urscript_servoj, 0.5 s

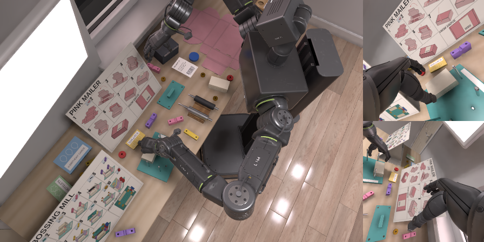R joints 133 50 -110 122 92 -62 50, 464 -122 327, 0 0 -100, 91 41 0, 81, tips 13 -10 103, 18 89 104, 3 90 105, -11 90 102, -24 88 86. L joints 108 59 -121 115 67 -40 41, 520 202 132, -1 0 -100, -90 45 0, 63, tips 13 -2 105, 19 -77 105, 5 -77 105, -8 -34 55, -18 -32 50. Torso joints 681. Base. Camera 439 521 1178, -5 -38 -92, -100 7 2
servoj([2.3181, 0.8811, -1.9285, 2.1334, 1.6056, -1.0806, 0.8671]) # right
rq_move(0) # right
set_thumb([0.013, -0.010, 0.103]) # right
set_index([0.018, 0.089, 0.104]) # right
set_middle([0.003, 0.090, 0.105]) # right
set_ring([-0.011, 0.090, 0.102]) # right
set_little([-0.024, 0.088, 0.086]) # right
servoj([1.8783, 1.0326, -2.1162, 2.0060, 1.1708, -0.7056, 0.7153]) # left
rq_move(55) # left
set_thumb([0.013, -0.002, 0.105]) # left
set_index([0.019, -0.077, 0.105]) # left
set_middle([0.005, -0.077, 0.105]) # left
set_ring([-0.008, -0.034, 0.055]) # left
set_little([-0.018, -0.032, 0.050]) # left
set_torso([0.681])
set_base([0.000, 0.000, 0.0000])

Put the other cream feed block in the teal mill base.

servoj([2.3157, 0.8819, -1.9296, 2.1303, 1.6056, -1.0791, 0.8634]) # right
servoj([1.8767, 1.0285, -2.1161, 2.0017, 1.1721, -0.7050, 0.7154]) # left
set_thumb([0.013, -0.001, 0.105]) # left
set_index([0.019, -0.078, 0.105]) # left
set_middle([0.005, -0.078, 0.105]) # left
set_little([-0.018, -0.032, 0.049]) # left
set_base([-0.092, 0.023, 0.0000])
